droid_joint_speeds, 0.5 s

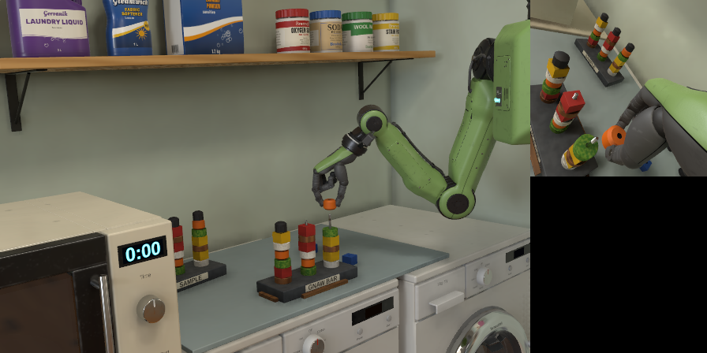R joints 11 9 131 -106 14, 467 -207 200, 0 0 -100, 97 -23 0, 11, tips 15 29 124, 15 66 125, 6 45 63, -10 43 55. Torso joints 824. Base. Camera 587 1205 508, 3 -99 -17, -100 -2 -5

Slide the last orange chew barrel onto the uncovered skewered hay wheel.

[-0.02, -0.09, -0.03, 0.06, -0.14, 1.00, 0.000, 0.000, 0.000, 0.000, 0.000, 0.000, 0.000, 0.000, 0.000, 0.000, 0.000, 0.000, 0.000, 0.000, 0.000, 0.000]
